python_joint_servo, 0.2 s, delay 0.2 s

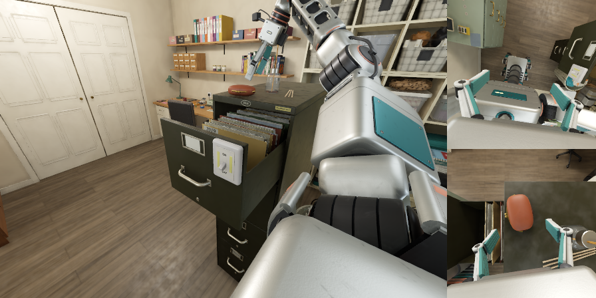R joints 156 62 -121 45 -133 136 -84, 474 -744 412, 42 -1 -91, 19 -98 10, 116. L joints 155 -5 -100 49 -102 164 171, 342 -26 513, 0 0 -100, 0 -100 0, 144. Torso joints 376. Camera 98 -71 470, 55 -69 -46, -78 -62 0
right.servo_j([2.717, 1.087, -2.114, 0.789, -2.317, 2.366, -1.463])
right.gripper.move(0.116)
left.servo_j([2.701, -0.090, -1.745, 0.858, -1.778, 2.861, 2.986])
left.gripper.move(0.144)
torso.move(0.376)

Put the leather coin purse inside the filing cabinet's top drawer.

right.servo_j([2.625, 1.049, -2.106, 0.675, -2.265, 2.358, -1.502])
left.servo_j([2.701, -0.091, -1.747, 0.856, -1.778, 2.862, 2.983])
